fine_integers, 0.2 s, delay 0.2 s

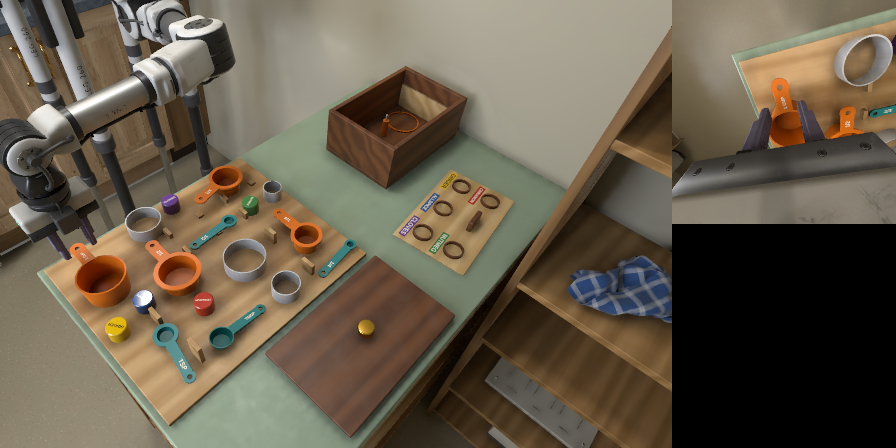R 605 -455 97, 0 1 -100, 7 100 1, 37. Base. Camera 1244 -590 770, -37 54 -76, 78 62 7
60507,-45524,9670,1100,31382,110,3706,0,0,0

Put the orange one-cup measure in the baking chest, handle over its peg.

60600,-45465,8546,1024,31385,8,3706,0,-3,-1
